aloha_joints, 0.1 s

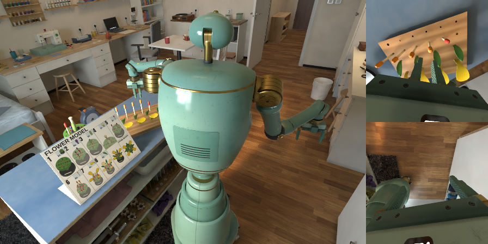R joints 25 11 48 85 39 -134 -2, 350 -558 43, 0 -1 -100, 0 -100 1, 110. L joints 86 2 98 81 -52 -99 -35, 399 543 184, -1 0 -100, 33 -94 0, 23. Torso joints 379. Base. Camera -783 -187 876, 78 27 -57, 29 -95 -5
[1.500, 0.041, 1.709, 1.421, -0.913, -1.732, -0.616, 0.21, 0.445, 0.186, 0.838, 1.487, 0.688, -2.331, -0.027, 1.00, 0.379, 0.000, 0.000, 0.000]

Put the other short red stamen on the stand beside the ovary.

[1.479, 0.004, 1.722, 1.284, -0.932, -1.680, -0.472, 0.21, 0.445, 0.185, 0.838, 1.489, 0.688, -2.332, -0.027, 1.00, 0.378, 0.000, 0.000, 0.000]
